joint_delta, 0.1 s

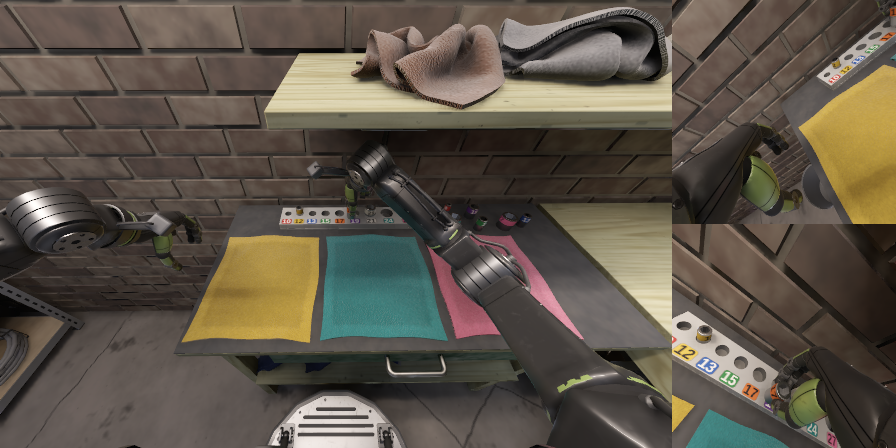R joints 61 12 -48 91 26 -98 48, 574 -44 870, 0 0 -100, 100 -1 0, 17, tips 15 29 124, 24 62 126, 6 61 125, -10 43 56, -22 42 51. L joints 84 86 -79 131 65 -68 49, 407 330 888, 0 1 -100, -100 1 0, 60, tips 15 -9 124, 24 -84 125, 6 -84 125, -10 -40 66, -22 -39 60. Torso joints 307. Base. Head 0 45. Camera 103 2 1278, 71 0 -71, 0 -100 0

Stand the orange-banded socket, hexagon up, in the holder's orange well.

R523478469462506520522485t502516495i498491497m500494498r500499500l501500500 L499500499500499501500501t500500500i500500500m500500500r500500500l500500500 B500500500 E499500
